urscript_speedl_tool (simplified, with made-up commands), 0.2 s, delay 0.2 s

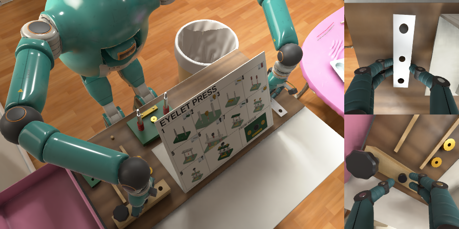R -81 812 187, 0 100 0, 28 0 96, 30, tips 0 -24 145, 12 24 147, -12 23 147. L 375 872 592, 0 100 0, -83 0 -56, 30, tips 0 24 145, 12 -23 146, -12 -23 146. Base. Camera 900, 0 86 51, 100 -1 0

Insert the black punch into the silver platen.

right: speedl(in_tool([0.000, 0.000, 0.000, 0.00, 0.00, 0.00]), a=5)
right: rq_move(192)
right: set_thumb([0.000, 0.000, 0.000])
right: set_index([0.000, 0.000, 0.000])
right: set_middle([0.000, 0.000, 0.000])
left: speedl(in_tool([-0.025, -0.002, -0.066, 0.00, -0.01, 0.15]), a=5)
left: rq_move(224)
left: set_thumb([0.000, 0.000, 0.000])
left: set_index([0.000, 0.000, 0.000])
left: set_middle([0.000, 0.000, 0.000])
set_base([0.000, 0.000, 0.00])
